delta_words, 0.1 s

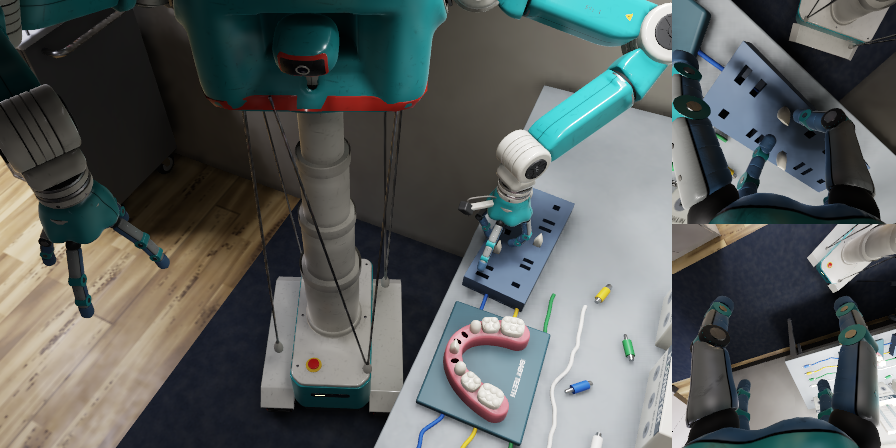R -309 583 444, 0 100 0, 100 0 -5, 126, tips 0 -73 123, 72 0 123, 0 72 123, -72 0 123. L 292 911 731, 0 100 -1, -84 0 54, 32, tips 0 23 123, 96 0 109, 0 -22 123, -97 0 108. Base. Camera 988, -3 76 65, 100 3 0

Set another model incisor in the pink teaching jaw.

R right 0 tipaway 0m500500500 L left 1 down 2 near 1 open 1t500500500i500500500m500500500r500500500 B500500500
